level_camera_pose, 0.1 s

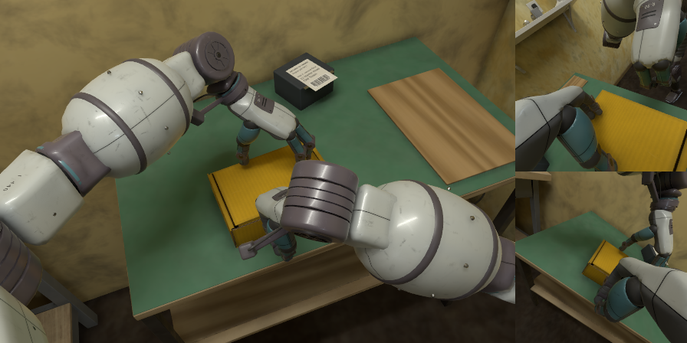R -17 627 340, 5 99 -14, -36 15 92, 0, tips 21 49 153, 30 64 155, 6 63 154. L -33 612 537, -6 100 1, -99 -6 12, 94, tips 21 0 154, 30 -114 155, 6 -115 155. Base. Camera 710, -8 77 64, 99 10 0
R496657335505599486464515592000t500500500i500500500m500500500 L492653384494600501401494512094t500500500i500500500m500500500 B500500500

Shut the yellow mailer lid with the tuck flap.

R496656335505599486464515592000t500503499i500498499m500499500 L492653384494600501401494512095i500498500
